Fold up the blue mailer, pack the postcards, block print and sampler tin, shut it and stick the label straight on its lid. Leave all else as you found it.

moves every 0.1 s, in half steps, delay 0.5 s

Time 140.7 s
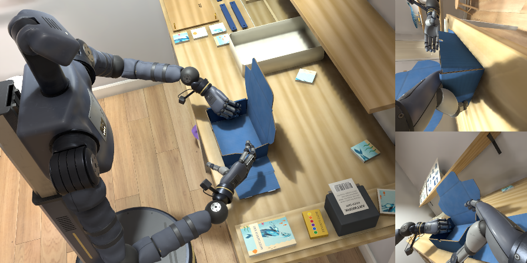C549 R488788474478516596592470527096t515471613i521622614m504622615r488623611l472618592e409786383 L495807538571568515477503597014t513472624i521443624m504444626r487443621l473445609e382766576

L500504503i500502500m500501499
L502496501
L500496500501502491500
L500500500
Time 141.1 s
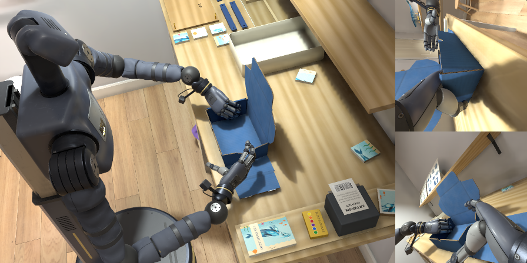C549 R488788474478516596592470526096t515471613i521622614m504622615r488623611l472618592e409786383 L495808538570570515477502597014t512472624i522443624m504444626r487443621l473445609e383766576

Li499502499
Lt499497500i499503499
L500498500t500499501i499497501m500505500r500504501l500502500
L500488500
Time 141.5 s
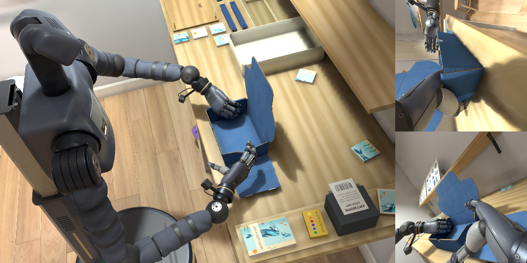C549 R488788475477517596592471527096t515471613i521622614m504622615r488623611l472618592e409786383 L495807538571569515478502598013t515472624i522443624m504444625r487443621l473445609e382766576

L500484500t501493499i500500501m500501499l500500499
Lt502475492i500510497m500504497l500499500
Lt504461483i499518492m500508494
Lt505461480i499518491m501511494r501507497
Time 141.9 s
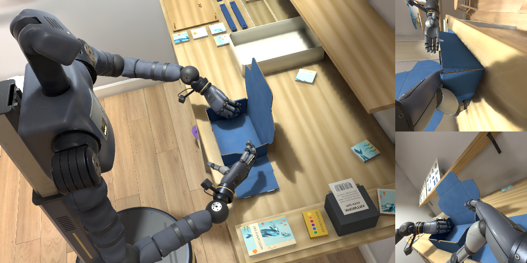C549 R488788475477517596592471527096t515471613i521622614m504622615r488623611l472618592e409786383 L495806538572568515478502598013t515472624i521443624m504444625r487443621l473445609e382766576

Lt504463481i499518492m501513494r502510495l500502499
L501502498t504464481i500518491
L501512498m500513494r501508496
L498522499r500506497
